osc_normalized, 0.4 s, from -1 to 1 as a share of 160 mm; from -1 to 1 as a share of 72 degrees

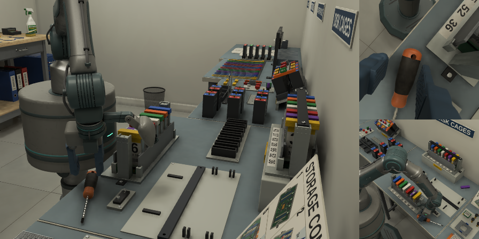R 400 -258 904, -20 25 -95, 78 63 0, 44. Base. Camera 1017 -831 1343, -50 79 -34, 84 54 2

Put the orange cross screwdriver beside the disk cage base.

[0.004, 0.009, -0.070, -0.002, -0.005, 0.006, 0.02, 0.000, 0.000, 0.000]
